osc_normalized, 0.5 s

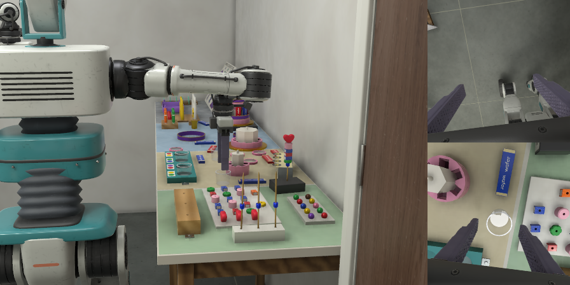R 303 -507 76, 0 0 -100, -100 1 0, 76. L 406 172 312, 0 0 -100, 0 -100 0, 128. Base. Camera -1308 -262 556, 96 -13 -24, -13 -99 0

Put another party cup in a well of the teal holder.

[-0.005, 0.001, -0.196, 0.002, 0.014, 0.000, -0.19, 0.000, 0.000, 0.000, 0.000, 0.000, 0.000, -1.00, 0.000, 0.000, 0.000]
